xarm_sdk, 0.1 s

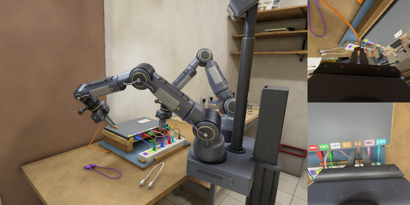R 442 -54 127, 22 -5 -97, -16 -99 2, 21. L 535 294 213, -24 -57 -79, 42 -79 44, 8. Base. Camera -185 984 543, 54 -81 -21, -83 -56 2
right.set_servo_cartesian([442.4, -54.0, 126.5, 179.0, -13.3, -9.1])
right.set_gripper_position(160)
left.set_servo_cartesian([535.3, 293.5, 213.3, 150.8, 25.5, 14.3])
left.set_gripper_position(59)
base.move(0.0, 0.0, 0.0)

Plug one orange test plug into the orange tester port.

right.set_servo_cartesian([451.2, -57.8, 163.5, 179.0, -13.3, -8.4])
right.set_gripper_position(276)
left.set_servo_cartesian([537.2, 292.6, 262.7, 151.6, 13.8, -1.3])
left.set_gripper_position(0)
base.move(-0.1, 0.0, 0.0)
